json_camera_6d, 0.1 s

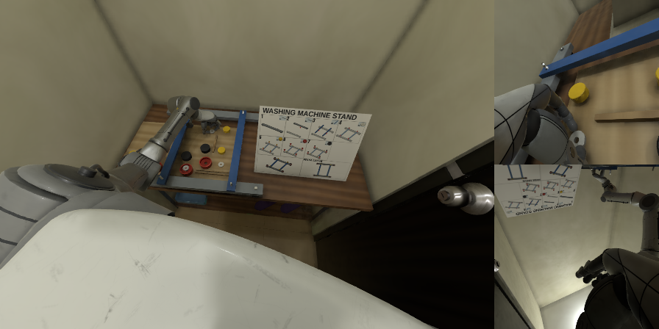R 281 406 368, 49 -67 -55, -60 -72 35, 104, tips 9 -10 133, 25 112 135, 7 113 135, -11 113 131. L -190 -178 941, 0 52 85, -87 41 -26, 12, tips 17 -32 122, 18 -72 123, 7 -47 80, -11 -43 71. Base. Camera 719, 0 -53 -85
{"right": {"position": [0.281, 0.406, 0.368], "rotation": [0.633, -0.159, 0.758, -0.596, -0.725, 0.346], "gripper": 0.104, "thumb": [0.009, -0.010, 0.133], "index": [0.025, 0.112, 0.135], "middle": [0.007, 0.113, 0.135], "ring": [-0.011, 0.113, 0.131]}, "left": {"position": [-0.190, -0.178, 0.941], "rotation": [0.486, 0.746, -0.455, -0.874, 0.414, -0.255], "gripper": 0.012, "thumb": [0.017, -0.032, 0.122], "index": [0.018, -0.072, 0.123], "middle": [0.007, -0.047, 0.080], "ring": [-0.011, -0.043, 0.071]}, "base": [0.000, 0.000, 0.000]}

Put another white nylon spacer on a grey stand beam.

{"right": {"position": [0.280, 0.406, 0.368], "rotation": [0.633, -0.160, 0.758, -0.596, -0.726, 0.344], "gripper": 0.104, "thumb": [0.009, -0.010, 0.133], "index": [0.025, 0.112, 0.135], "middle": [0.007, 0.113, 0.135], "ring": [-0.011, 0.113, 0.131]}, "left": {"position": [-0.191, -0.177, 0.942], "rotation": [0.486, 0.746, -0.455, -0.874, 0.413, -0.258], "gripper": 0.005, "thumb": [0.018, -0.037, 0.122], "index": [0.018, -0.067, 0.123], "middle": [0.007, -0.047, 0.080], "ring": [-0.011, -0.043, 0.071]}, "base": [0.000, 0.000, 0.000]}
